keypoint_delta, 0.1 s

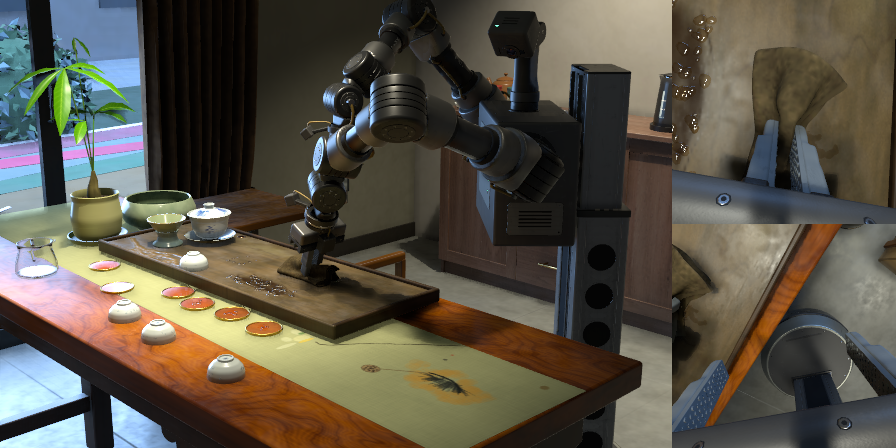R 14 484 2108, 0 100 0, 4 0 100, 110. L -61 614 1942, -19 91 36, 82 -6 57, 13. Camera 651, 0 26 97, 100 1 0

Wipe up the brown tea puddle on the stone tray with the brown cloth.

R500500500 L509502505495501495505500502
